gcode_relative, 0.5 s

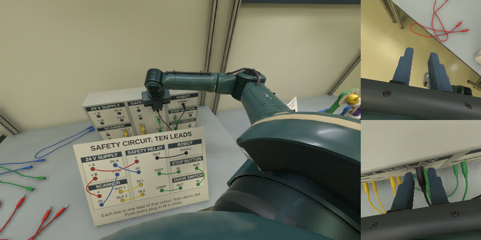R 564 -313 216, 43 -21 -88, -44 -90 0, 22. L 325 417 367, 46 1 -89, 1 -100 0, 25. Base. Head -41 40. Camera 94 -55 581, 58 -50 -64, -65 -76 0

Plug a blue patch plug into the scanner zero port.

T1 G91 G1 X-17.0 Y6.6 Z31.4 A0.0 B0.0 C0.6 S22.3
